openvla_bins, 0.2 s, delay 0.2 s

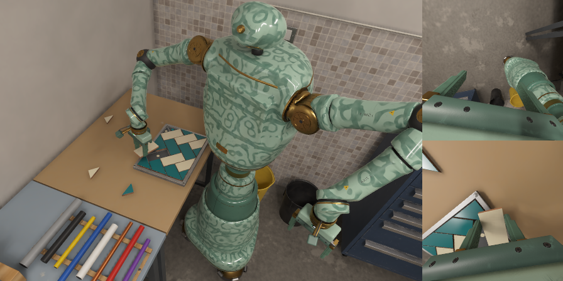R -314 42 1289, -9 71 69, -72 -53 45, 49. L 297 308 889, -9 72 69, -68 -55 48, 110. Base. Camera 1808, 8 -72 -69

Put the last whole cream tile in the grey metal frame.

137 135 133 128 142 142 91 128 128 128 128 128 128 255 128 128 128
